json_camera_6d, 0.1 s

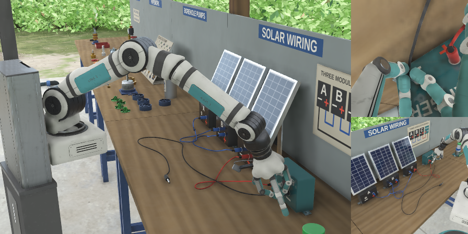R 322 234 1415, 42 82 38, 87 -49 9, 7, tips 0 -14 145, 105 -34 136, 11 -1 140, -9 -1 140, -105 -34 136. Base. Camera 719, -3 -95 -31
{"arm": {"position": [0.322, 0.234, 1.415], "rotation": [-0.260, -0.292, 0.920, 0.869, -0.486, 0.092], "gripper": 0.007, "thumb": [0.000, -0.014, 0.145], "index": [0.105, -0.034, 0.136], "middle": [0.011, -0.001, 0.140], "ring": [-0.009, -0.001, 0.140], "little": [-0.105, -0.034, 0.136]}, "base": [0.000, 0.000, 0.000]}

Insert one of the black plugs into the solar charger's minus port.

{"arm": {"position": [0.327, 0.236, 1.418], "rotation": [-0.258, -0.290, 0.922, 0.864, -0.496, 0.086], "gripper": 0.012, "thumb": [0.000, -0.015, 0.145], "index": [0.108, -0.035, 0.134], "middle": [0.012, 0.011, 0.146], "ring": [-0.011, 0.011, 0.146], "little": [-0.109, -0.035, 0.133]}, "base": [0.000, 0.000, 0.000]}
